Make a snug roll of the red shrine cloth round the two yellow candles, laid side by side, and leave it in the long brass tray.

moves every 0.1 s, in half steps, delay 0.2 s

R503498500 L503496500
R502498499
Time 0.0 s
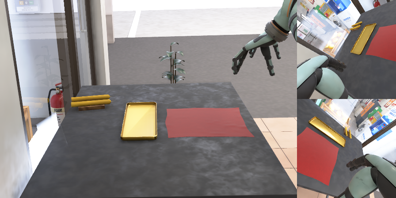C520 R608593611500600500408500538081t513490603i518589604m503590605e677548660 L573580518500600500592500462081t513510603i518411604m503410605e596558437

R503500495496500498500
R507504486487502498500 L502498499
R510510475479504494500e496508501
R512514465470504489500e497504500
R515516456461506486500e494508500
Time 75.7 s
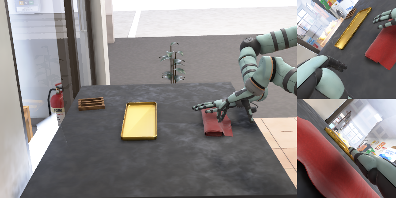C520 R562653602456590502410456504025t547587563i523620581m503629586e610598671 L568628544500600500597500476081t513511603i517414605m503410606e634593478

R531500500
hold
R502498502
R502498502
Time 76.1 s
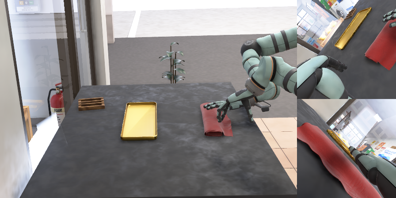C520 R570653602456590502410456504024t547587562i523620581m503629586e611601671 L568628544500600500597500476081t513511603i517414605m503410606e633593478

hold
hold
R503498503
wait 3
R502514502500504500500
R505528503
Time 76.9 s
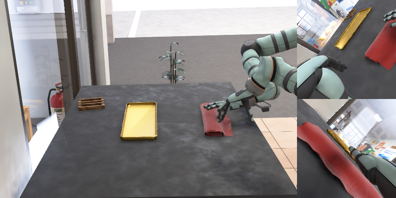C520 R570654602457590502410456504024t547587562i523620581m503629586e612601672 L568628544500600500597500476081t513511603i517414605m503410606e633593478

R505528503500502500500
R498522502
R474512503e496490489
R448504505e489476488
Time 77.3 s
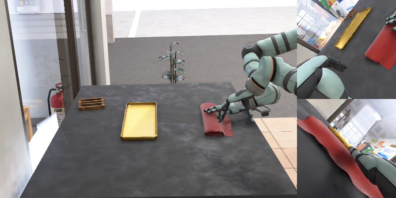C520 R570659602457590503410457506025t547587562i523621581m503629586e613605670 L568628544500600500597500476081t513511603i517414605m503410606e633593478

R436498506e489474486
R434498506500500500500i500498503e491478486
R434498508i500499501e492482483
R442496506t500498502e492486483
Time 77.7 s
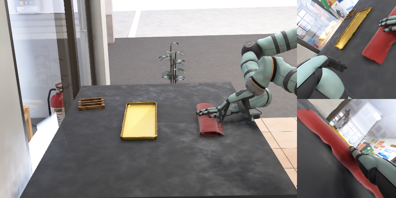C520 R559660603456590503410456506024t547588561i523621581m503629585e611600667 L568628544500600500597500476081t513511603i517414605m503410606e634593478

R464482504i500500499e494484491
R489466504t500498503i500501499e495478503 L504498507
R504440507499500496500t500500501e494464518 L510506539504496501500
R517424511496500491500t500501500e494454530 L518518574506490501500
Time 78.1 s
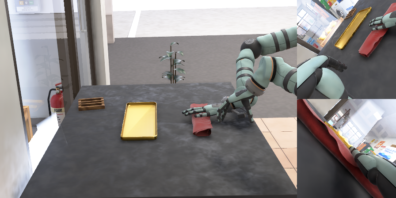C520 R548658604456590503410456506025t546587563i523620582m503629585e609596666 L568628545500600500597500476081t513511603i517414605m503410606e633593478

R541438522492500481500e501454545 L521522590508488498500
R570462530489498470500e508460558 L522522591508490498500
R585472533489498466500e513464561 L524524591508490498500
R589478534488498464500e517468560 L523524589508488498500
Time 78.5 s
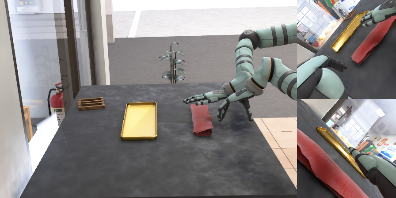C520 R554645607466594499406466507025t547587563i523621581m503629585e610586676 L571633560501600505598500483081t513511603i517414605m503410606e625601488

R591476534488498462500e521466559 L521522588508488500500
R584478531490498463500e521468553 L520522582508490500500
R553486519493498477500 L513512550504494499500
L508502517
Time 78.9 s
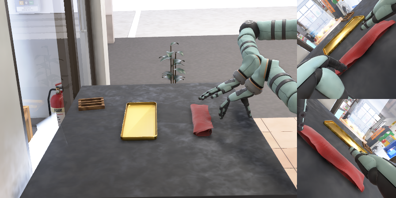C520 R574641614492599490401493507025t547587563i523621581m503629585e614579689 L576639580501599511600500491081t513511603i517414605m503410606e617609503

hold
R502498498
hold
hold
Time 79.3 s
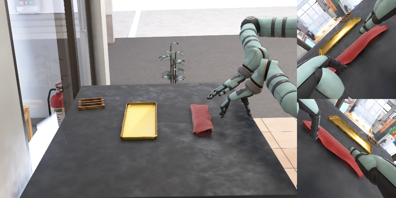C520 R579640615499599488400500507025t547587563i523621581m503629585e615578691 L577640584501599512600500493081t513511603i517414605m503410606e616610505

L502496500
L500496498
hold
L502496500
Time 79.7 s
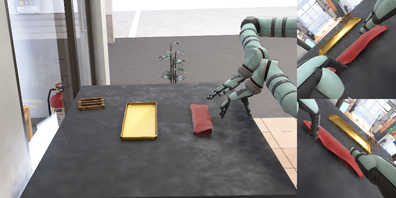C520 R579640615499599488400500507025t547587563i523621581m503629585e615578691 L577640584501599512600500493081t513511603i517414605m503410606e617609505

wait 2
Rt503499501i500498502
Rt516484510i498492509m500495506
Rt518460525i497485515m500483514
Rt500436537i496478518m500469518
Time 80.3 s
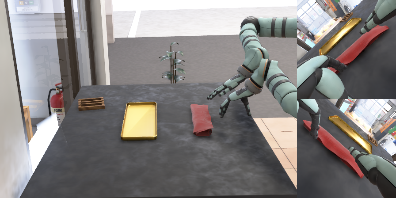C520 R579640615499599488400500507026t551584564i522619584m503628587e615578691 L577640584501599512600500493081t513511603i517414605m503410606e617609505

Rt465422534i497477515m500468514
Rt454437520i498483509m500479507
Ri499490505m500489502
Rt482481498
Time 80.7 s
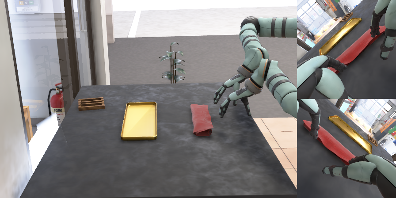C520 R579640615499599488400500507073t536508606i518594602m504594605e615578691 L577640584501599512600500493081t513511603i517414605m503410606e617609505

Rt490491498
Rt493496499
Rt495498499 B504500500
B514500500
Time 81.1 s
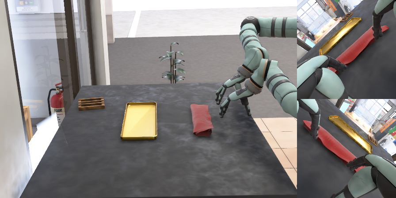C520 R579640615499599488400500507081t515490604i518589604m504590605e615578691 L577640584501599512600500493081t513511603i517414605m503410606e617609505

B528500500
B540500500
B548500500
B549500500
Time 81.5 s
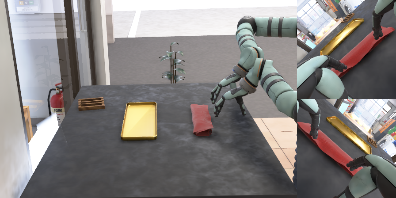C520 R569640616499599488400500507081t513489603i518589604m504590605e604579691 L566639584501599512600500493081t513511603i517414605m503410606e606609506

B545500500
B536500500
B523500500
L510492500500500502500 B509500500
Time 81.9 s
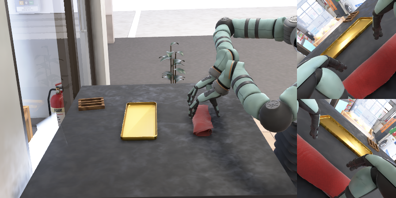C520 R547641617500599488400500507081t513489603i518589604m504590605e584578692 L545640585502599512600499493081t513511603i517414605m503410606e586609506

hold
hold
hold
hold
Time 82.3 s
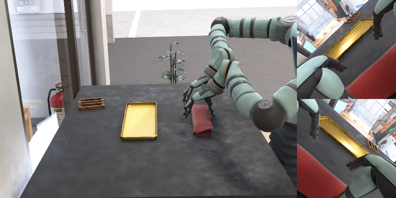C520 R547639617499599488400499507081t513489603i518589604m504590605e582578692 L545639585500599512600501493081t513511603i517414605m503410606e584609506

hold
hold
hold
hold
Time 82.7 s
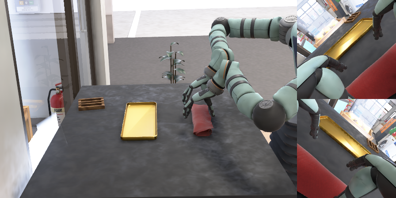C520 R546640617499599488400500507081t513489603i518589604m504590605e582578692 L544640585501599512600500493081t513511603i517414605m503410606e584609506

hold
R504526499 L504526499
R505550497 L504552499
R503548497 L504550499
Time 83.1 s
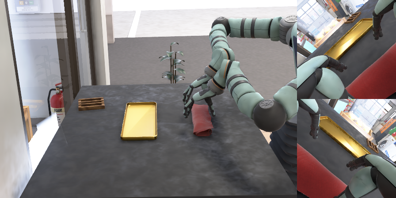C520 R546643617499599488400500507081t513489603i518589604m504590605e582580692 L544642585501599512600500493081t513511603i517414605m503410606e585611506

R504534499 L504536501
R504518501 L504518501
hold
Lm500501500
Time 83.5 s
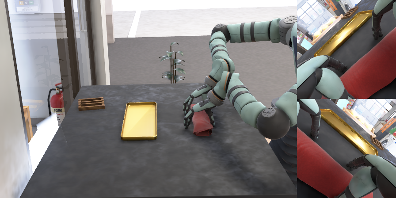C520 R547650616499599488400499507081t513489603i518589604m504591605e582586691 L545650585500599512600501493081t513511603i517414605m503409605e587616506

Rm499498500
Rt500505501i500495501m499495500 Lt500493501i500501500m500505500
Rt500510501i500489501m500490500 Lt500487501i500507500m500510500
Rt500513502i500486501m500486501 Lt500484501i500509500m500514501
Rt500511501i500488500m500486501 Lt500487500m500515501
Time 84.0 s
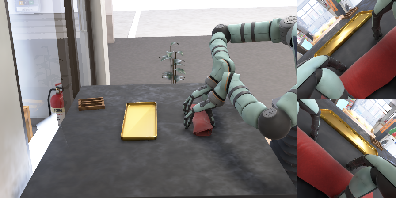C520 R546651616498599488400499507081t513492604i518584605m504590604e582586691 L544651585500599512600501493078t513505604i517417606m504410604e587616506

Rt500508500i500489500m499486501 Lt500487500i501508499m500515501
Ri500494500m499487501 Lt500493500i501510500m500514501
Rt500505499i500495500m500487501 Lt500494500m500513501
R502502500t500508500i500496500m500489501 L502502500m500511501
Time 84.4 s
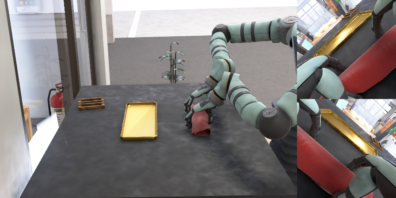C520 R547650616498599488400499507057t513504605i518570605m504577605e582586691 L544650585500599512600501493052t513490604i518429605m504423605e587616506

Rt500502500i500498500m500499500 Lt500496500i499500500m499500500
Rt500506500i500495500m500499500 Lt500492499i499503499m499500500
Rt500510499i500492499m500497500 Lt500487499i499506499m500501500
Li500507499
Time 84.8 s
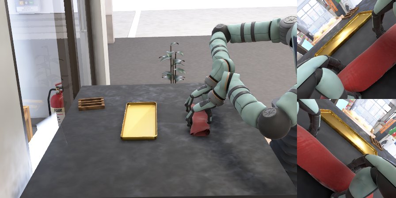C520 R546650616498599488400499507049t513509605i518566605m504573605e582586691 L544650585500599512600501493046t513488604i518431606m504427605e587616506

Rt500510499i500492499m500494500 Lt500489498i500508499m500503500
Rt500510499i500492499m500493500 Lm500504500
Lt500491498i500508499
Ri499491499
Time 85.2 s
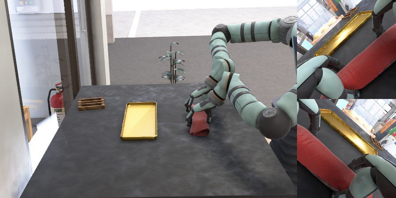C520 R546650616498599488400499507043t513512605i518564605m504571605e582586691 L544650585500599512600501493041t513483604i518432605m504427604e587616506

Rt500510499m500496500
hold
Lt500491499
Rt501509499
Rt500508499i500492499
Rt500507499
Rt500506499i500493499
Rt500505500m500499501 Li500508500
Lt500492499
Rt500504500i500494500
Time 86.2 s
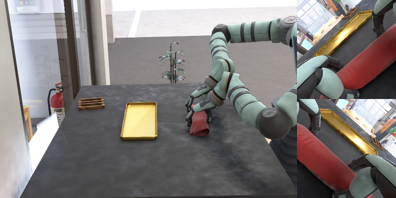C520 R546651616498599488400499507041t513512604i518564605m504567604e582586691 L544650585500599512600501493040t513483604i518432605m504428604e587616506

hold
hold
R504486499 L502486500
R502470500t500503500i500495499m499500501 L502468500
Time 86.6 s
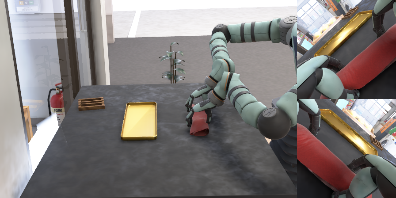C520 R546650616498599488400499507042t513511605i518564606m504567605e582586691 L544650585500599512600501493040t513483604i518432605m504428604e587616506

R498454500 L500454500
R494448501t500503500i500496499 L494450501t500494499i499507499
R476458501t500503500 L476458503t500495499i499506499
R453470502500498500500 L456470503500498500500t500496500i500505500m500499501
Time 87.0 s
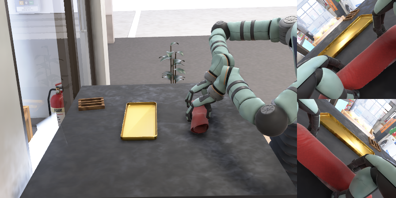C520 R546643616499599488400500507042t513511605i518563606m503567605e582581692 L543643585501599512600500493039t513483604i518432605m504431605e585611506

R433484504e494490489 L435484504t500496500i500504500
R419492505500496500500t500506499i500495499m500499499 L421492505500498500500
R415496506t500507499 L419494505t501496500
R415494506500498502500i500494499 L420494507500496502500t501497500i500503500
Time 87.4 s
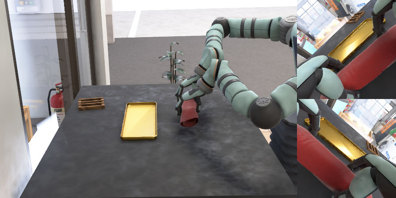C520 R531639617500599488400501505042t513511605i518563605m503567605e581578690 L530639586501599512600499494041t512484605i518432605m504430605e581608511

R417494505500498502500i500495500 L419494505
R417494505t500505500 L419494505500498502500t500498500
R417496505500496502500t500504500 L419494505500498502500m500499500
R417496505t500503500i500495500m500501501 L419494505500498502500
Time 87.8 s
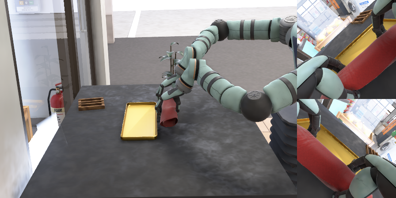C520 R512638618500599488400501504041t513512604i518564606m503566605e578580684 L511639587501599512600499496041t513485605i518432605m504430605e576605520

R419496505498498502500i500496500 L421496505500496502500i500502500
R424498506498498502500t500503500 L425498504
R442506504500498502500i500496499 L442504504t500497499
R462512502 L462510502i500503500
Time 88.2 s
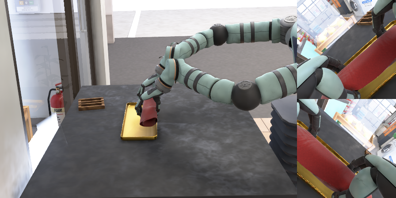C520 R494638620501599488400501502042t513511605i518564606m503567605e575584672 L493638589502599512600498498042t513485605i518432606m504429605e572600532

R482508500t500503500 L484508499499498504500m500501500
Lt501493499i500506499m500502499
Ri500497500 Lt501491498i500507499
Lt501491499m500502500
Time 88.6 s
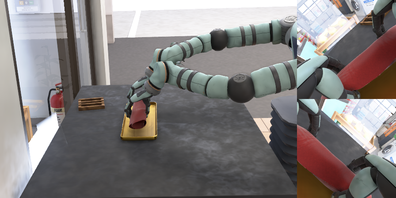C520 R488640620500599488400501501042t513510605i518563605m503567606e574586665 L488641589500599512600500499041t512485604i518433605m504430605e571599538

Rt500504500i500496500 Li500506499
Lt500493499i500505499
Lt500495500i500505500m500499500
R506496499t500503500 Lt500496500i499504500
Ri500497500 Lt500497500
R506496501 Lt501497500i500503500m500499500
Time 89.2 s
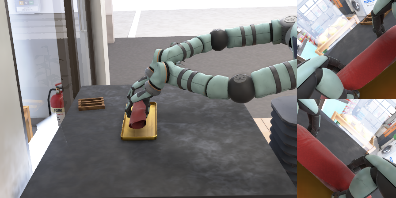C520 R488641620500599488400500501042t513510605i518563606m503567606e574586665 L488641589500599512600500499040t512484604i518432605m504431605e571599538

Lt501498500
Ri500497499
Lm500499500
hold
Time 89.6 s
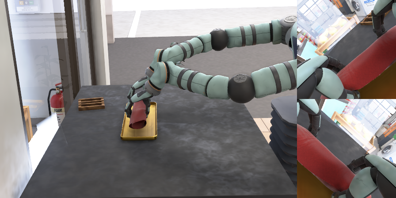C520 R488641620500599488400500501042t513510605i518563606m503567606e574586665 L488641589500599512600500499041t512485605i518433605m504430605e571599538

R504508499 L502508500t500496499i500504500
R506524499t500504500i500496500 L502524500t501494499m500501500
R506528501t500505500m500499500 L504528501i499505500
R504522501 L504522501t501494499
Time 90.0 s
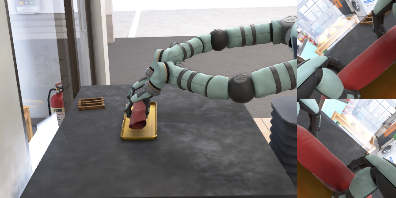C520 R488643620500599488400500501042t513510605i518563606m503567606e574588665 L488643589500599512600500499041t512485605i518433605m504429605e572600539

R504518501 L504518499
R506516499t500503499 L506516499t501495499i500504499
R506510499 L506510499t501496500
Rt500503500m500501500 L504502499
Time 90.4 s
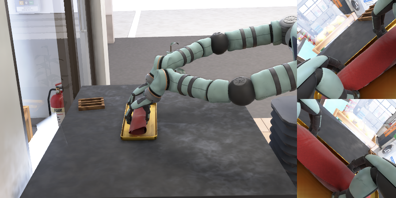C520 R488648620500599488400500501041t513511605i518564606m503566606e575591663 L488648589500599512600500499040t512484604i517433606m504430605e572602539

Ri499496499
Rt500503500 Li500503500
Lm500499500
Lt500497499
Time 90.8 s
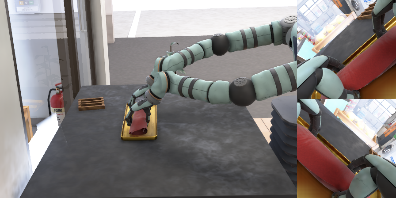C520 R488649620500599488400500501042t512510605i518563606m503566605e575591663 L488649589500599512600501499040t513485605i518433605m504431605e572603540

Rt500502500i500499500m500502500 Lt500499500i500501501m500498501
Rt500497500i500506500m500506500 Lt500506501i500496501m500495501
Rt500491500i500514500m500511500 Lt500514500i500490500m500491500
Rt500489500i500515500m500513501 Lt500515500i500489500m500490501
R502498502m500512501 Lt500512499i500491499m500491500
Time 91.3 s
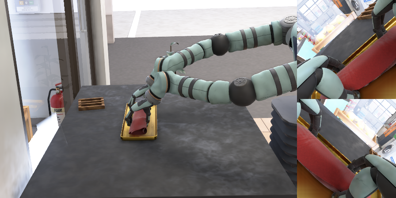C520 R488649620500599488400500501045t512509605i517566606m503568604e575591663 L488649589499599512600501499045t512487605i518431606m504429605e572603540

Rm500510501 Lm499493500
Rm500508500 Lm499494500
hold
hold
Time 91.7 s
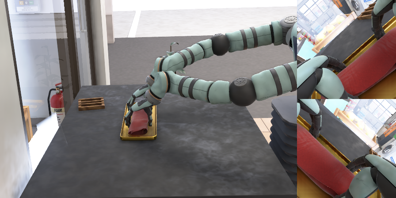C520 R488649620500599488400500501067t512499605i517579606m503580605e575591663 L488649589499599512600501499068t512501604i518420605m504420605e572603540

hold
Rm500501501 Lm500498501
hold
Rm500500501 L502498500m500499501
R502496502m500499500 L502496500
R502482500e499486496 L502482500m501500500
R504460499m500498500e497474503 L504460499
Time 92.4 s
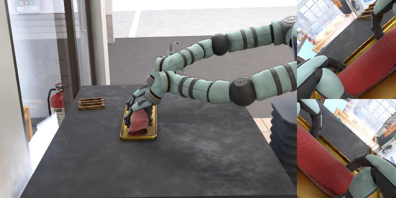C520 R488649620500599488400500501069t512499605i517579606m503583605e575591663 L488649589499599512600501499069t512501604i518420605m503419606e572603540

R508444500m500498500e498474509 L506444499m500502499
R511440506e499476513 L509442496m500502500
R519446512e502474528 L520446488e497478476
R534450525 L533450474
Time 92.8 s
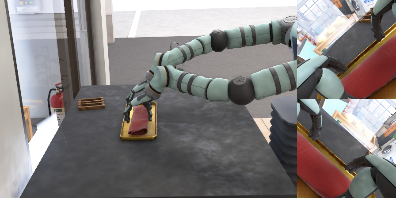C520 R488641620500599488400500501068t512499605i517579606m503581605e574585666 L488641589500599512600500499069t512501604i518420605m504419605e571599537

R551456538 L548456459
R566462551 L564462445
R576466559 L575466439
R579466563 L576466437
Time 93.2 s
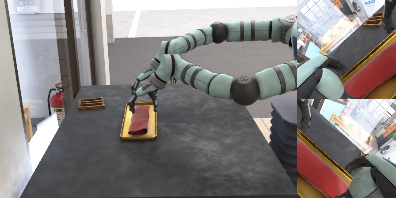C520 R496631626499599488400500501068t512499605i517579606m503580605e578578683 L496631582499599512600501499069t512501604i518420605m504420606e574598521

R579466563 L576466437
R577468561 L576466437
R559476549 L559476451
R529488522 L529488475
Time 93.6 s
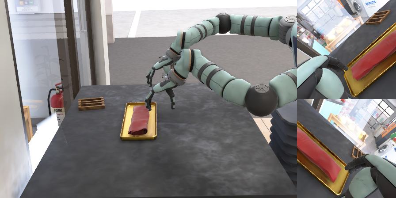C520 R513624640499599488400499501068t512499605i517579606m503580605e589572703 L512624568499599512600501499069t512501604i518420605m504420606e582597502

R507496505
hold
hold
hold
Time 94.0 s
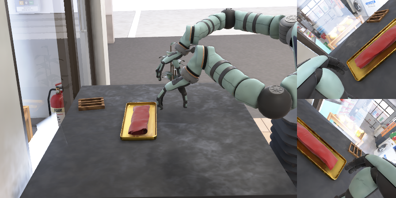C520 R519622644500599488400500501068t512499605i517579606m503580605e591571706 L518622563500599512600501499069t512501604i518420605m504420606e584596498

hold
R502494502 L504494499
hold
hold
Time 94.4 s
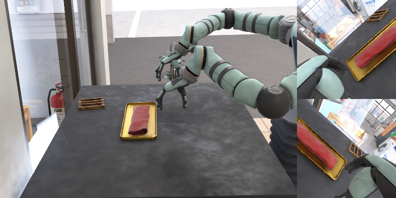C520 R519622644500599488400500501068t512499605i517579606m503580605e592570706 L518622563500599512600500499069t512501604i518420605m504420606e584596498

hold
hold
hold
hold
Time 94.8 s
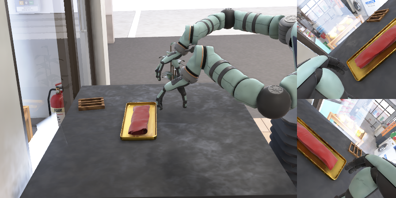C520 R519622645500599488400500501068t512499605i517579606m503580605e592570706 L518622563500599512600500499069t512501604i518420605m504420606e584596498

hold
hold
hold
hold
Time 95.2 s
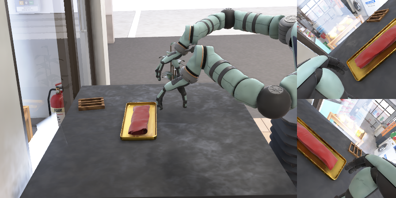C520 R519622645500599488400500501068t512499605i517579606m503580605e592570706 L518622563500599512600500499069t512501604i518420605m504420606e584596498

hold
hold
hold
hold
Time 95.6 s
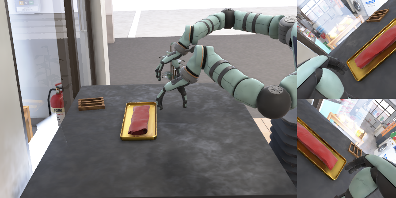C520 R519622645500599488400500501068t512499605i517579606m503580605e592570706 L518622563500599512600500499069t512501604i518420605m504420606e584596498

done
